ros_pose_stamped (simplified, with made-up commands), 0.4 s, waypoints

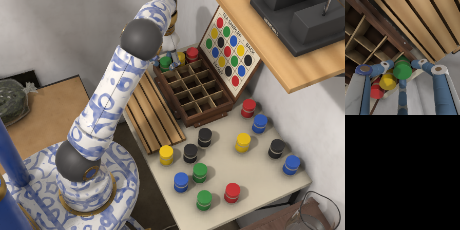R 541 200 926, 1 0 -100, 4 100 1, 45, tips 0 -30 146, 26 15 146, -26 16 146. Base. Camera -131 -556 2054, 39 42 -82, 74 -67 1
pose: {position: {x: 0.5410, y: 0.1996, z: 0.9265}, orientation: {x: 0.021, y: 1.000, z: 0.002, w: 0.006}}
gripper: {position: 0.0446}
thumb: {thumb_x: 0.0000, thumb_y: -0.0300, thumb_z: 0.1459}
index: {index_x: 0.0261, index_y: 0.0153, index_z: 0.1458}
middle: {middle_x: -0.0262, middle_y: 0.0158, middle_z: 0.1463}
base: {forward: 0.0000, left: 0.0000, turn_left: 0.000}

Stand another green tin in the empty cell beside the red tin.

pose: {position: {x: 0.5373, y: 0.1934, z: 0.9495}, orientation: {x: 0.021, y: 1.000, z: 0.002, w: 0.007}}
gripper: {position: 0.0485}
thumb: {thumb_x: 0.0000, thumb_y: -0.0326, thumb_z: 0.1469}
index: {index_x: 0.0277, index_y: 0.0166, index_z: 0.1468}
middle: {middle_x: -0.0277, middle_y: 0.0159, middle_z: 0.1462}
base: {forward: 0.0001, left: 0.0001, turn_left: 0.000}
